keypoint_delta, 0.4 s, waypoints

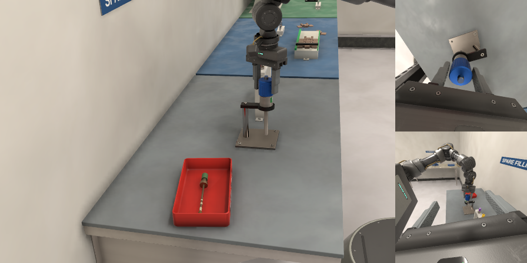R 389 218 1562, -41 15 -90, -90 -24 37, 110. L 168 487 1235, 0 100 0, -71 0 71, 52. Camera 662, -3 45 89, 100 6 0

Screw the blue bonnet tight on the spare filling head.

R500500500 L500500500478501439520501558
